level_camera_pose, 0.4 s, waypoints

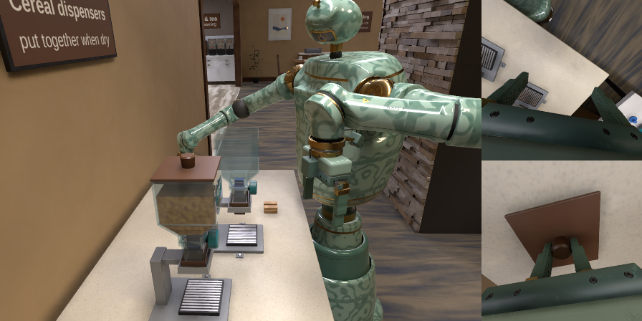R -280 606 1280, -20 98 1, -4 0 -100, 30. L 163 337 580, 0 100 0, 29 0 -96, 110. Base. Camera 1375, -1 37 93, 100 3 0
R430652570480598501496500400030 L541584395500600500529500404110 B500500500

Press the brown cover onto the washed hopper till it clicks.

R430644569480598501496500400019
